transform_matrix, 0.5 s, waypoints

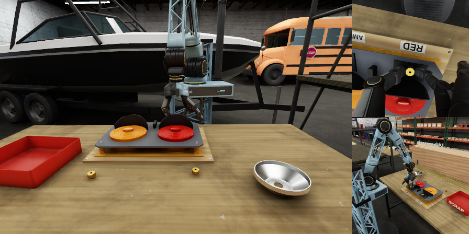R 460 -174 71, 1 0 -100, 0 100 0, 19, tips 0 -23 176, 30 117 163, 0 19 177, -30 116 164. Base. Camera 1264 -262 341, -95 10 -31, 11 99 -1
matrix: -1.000 0.001 0.008 0.460 0.001 1.000 0.000 -0.174 -0.008 0.000 -1.000 0.071; gripper: 0.019; thumb: 0.000 -0.023 0.176; index: 0.030 0.117 0.163; middle: 0.000 0.019 0.177; ring: -0.030 0.116 0.164
base: 0.000 0.000 0.000

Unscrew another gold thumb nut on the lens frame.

matrix: -0.877 -0.480 0.013 0.460 -0.480 0.877 -0.002 -0.175 -0.010 -0.008 -1.000 0.075; gripper: 0.004; thumb: 0.000 -0.009 0.171; index: 0.030 0.104 0.172; middle: 0.000 0.003 0.170; ring: -0.030 0.101 0.173
